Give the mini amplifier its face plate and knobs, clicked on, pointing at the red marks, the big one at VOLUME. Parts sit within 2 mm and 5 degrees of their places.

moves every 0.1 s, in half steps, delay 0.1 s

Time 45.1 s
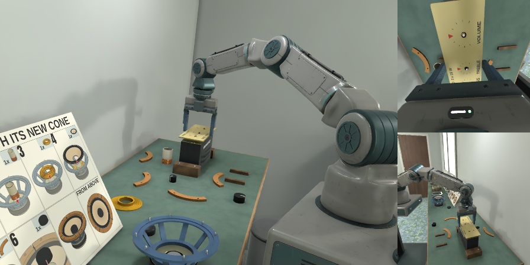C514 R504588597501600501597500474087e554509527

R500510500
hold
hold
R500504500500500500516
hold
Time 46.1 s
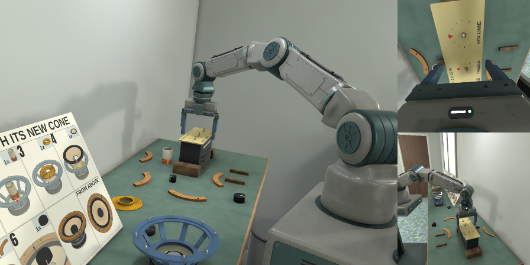C514 R504590597501600501597499474103e554511527

R505432490
R515428469498498500460
R527442442494498501460
R539470421492498503460
R544500410490498503482
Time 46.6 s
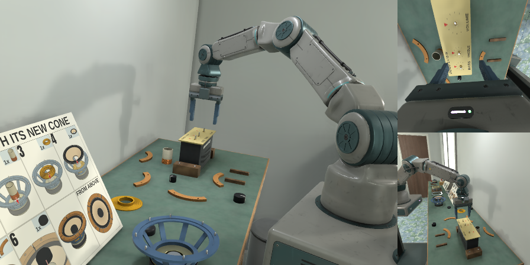C514 R508574588500600499597500475063e559496523

R545522408490498501500
R545530408490498501500
R545532408490498503500
R545530408490498503500
R544530410488498501500
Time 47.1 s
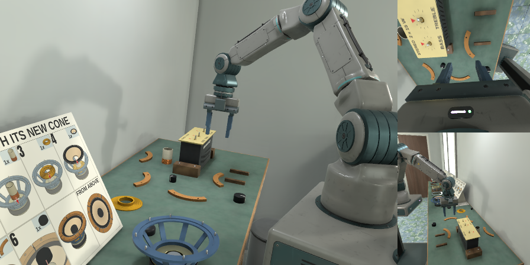C514 R520581563497599490597500477056e572479514

R542532409490498501500
R542532409490498503500
R545530408490496503500
R544536414490498501500
R540548419490498501500
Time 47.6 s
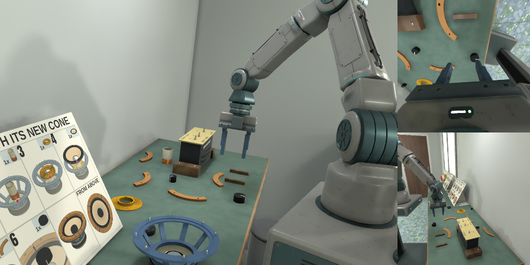C514 R532590538496598481598500479056e581471508

R530562434492498501500
R522574456
R512570477498500500500
R505554490498500500500
R502532498
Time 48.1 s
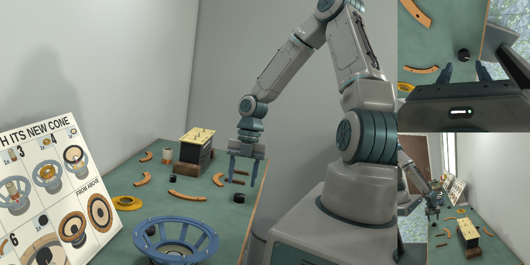C514 R538607525495597476598500480056e581475512

R500512500
hold
hold
R500516498
R500530496
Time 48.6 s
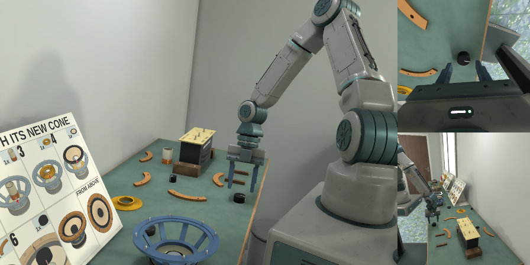C514 R538610525495597476598500480056e580478515

R500536498
R500532500
R498520500
R500506500
hold
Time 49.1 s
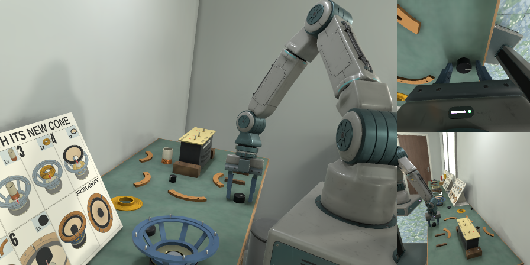C514 R538618525495597476598500480056e578483519

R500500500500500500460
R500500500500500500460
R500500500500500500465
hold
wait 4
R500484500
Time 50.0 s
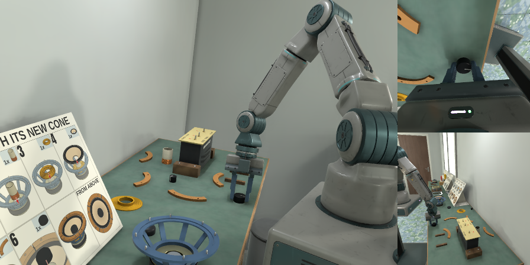C514 R538618525495597476598500480034e578483519

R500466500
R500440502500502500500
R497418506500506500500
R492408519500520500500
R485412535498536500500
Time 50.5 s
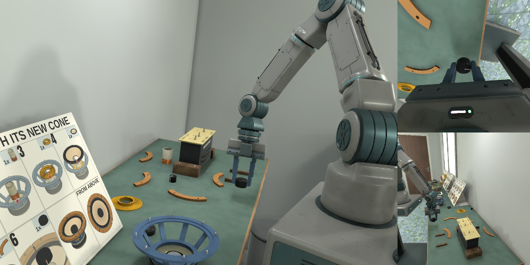C514 R538603526494597477597500476035e582475512

R479434552498550502500
R476456562498558502500
R474472566500562500500
R474480566500562500500
R474482566500562500500
